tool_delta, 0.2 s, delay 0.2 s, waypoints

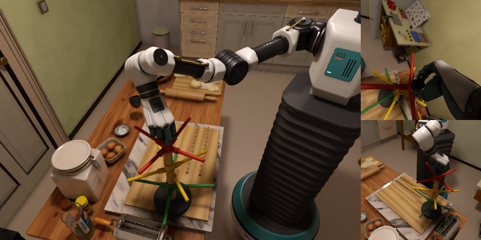R -60 537 501, 0 100 0, 46 0 -89, 27, tips 15 25 125, 24 66 126, 6 66 125, -10 40 66, -21 39 59. Base. Camera 1712, -2 69 73, 100 3 0

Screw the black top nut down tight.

R500500501500499532483t502517495i499491498m500493498r500500498l500500498 B500499500
